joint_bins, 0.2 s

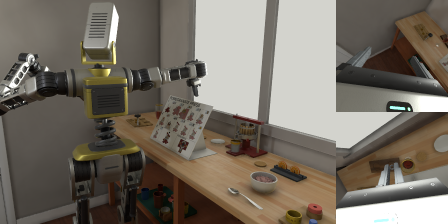R joints 51 104 -53 84 -96 75 79, 319 -688 272, 19 -33 -93, -98 5 -21, 13. L joints 55 48 -21 112 -109 86 7, 516 214 380, 63 -44 -64, -58 -82 0, 110. Torso joints 461. Base. Camera -1217 242 551, 88 -41 -22, -43 -91 0

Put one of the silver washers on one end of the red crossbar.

128 129 128 128 128 128 129 22 128 128 128 128 128 128 129 255 128 128 128 106
